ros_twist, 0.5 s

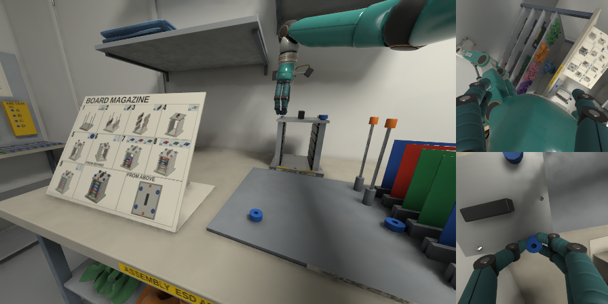R 430 -620 223, 0 0 -100, -21 98 0, 14, tips 0 -16 144, 12 13 146, -12 17 146. L 94 362 85, 40 -71 -58, 61 -27 75, 126, tips 0 75 145, 12 -74 147, -12 -74 147. Base. Head -46 16. Camera 173 -67 229, 67 -69 -28, -72 -70 0

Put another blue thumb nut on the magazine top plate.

right_twist: {linear: {x: 0.000, y: 0.000, z: -0.019}, angular: {x: 0.01, y: 0.01, z: 0.00}}
right_gripper: {position: 0.000}
right_thumb: {thumb_x: 0.000, thumb_y: -0.012, thumb_z: 0.008}
right_index: {index_x: 0.000, index_y: 0.011, index_z: 0.008}
right_middle: {middle_x: 0.000, middle_y: 0.007, middle_z: 0.005}
left_twist: {linear: {x: 0.000, y: 0.000, z: 0.000}, angular: {x: 0.00, y: 0.00, z: 0.00}}
left_gripper: {position: 0.126}
left_thumb: {thumb_x: 0.000, thumb_y: 0.000, thumb_z: 0.000}
left_index: {index_x: 0.000, index_y: 0.000, index_z: 0.000}
left_middle: {middle_x: 0.000, middle_y: 0.000, middle_z: 0.000}
cmd_vel: {linear: {x: 0.000, y: 0.000}, angular: {z: 0.000}}
head: {pan: 0.00, tilt: 0.00}
